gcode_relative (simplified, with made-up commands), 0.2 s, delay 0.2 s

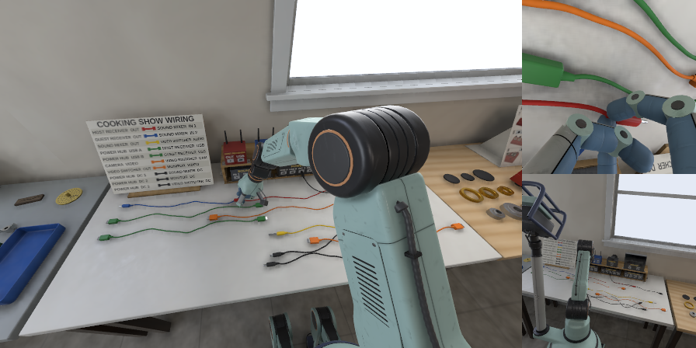R 492 214 13, 3 37 -93, 10 92 37, 14, tips 0 28 99, 8 2 130, -8 2 130. Base. Head -8 45. Camera 61 199 596, 70 -10 -71, -14 -99 0

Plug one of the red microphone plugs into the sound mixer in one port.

G91 G1 X1.3 Y1.9 Z12.2 A-1.2 B0.3 C-7.6 S0.5
